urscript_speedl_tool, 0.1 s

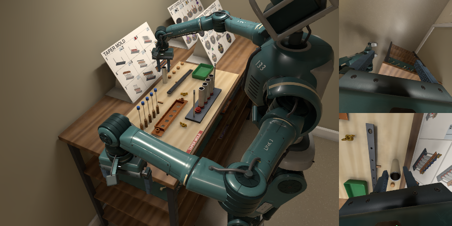R -73 786 1303, 0 100 0, -99 0 15, 41. L -148 634 451, 0 100 0, -95 0 31, 110. Base. Camera 1742, -4 65 76, 100 5 0

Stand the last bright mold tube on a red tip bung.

speedl(in_tool([0.007, -0.005, -0.001, 0.00, 0.00, 0.00]), a=5) # right
rq_move(221) # right
speedl(in_tool([0.000, 0.000, 0.000, 0.00, 0.00, 0.00]), a=5) # left
rq_move(0) # left
set_base([0.000, 0.000, 0.00])
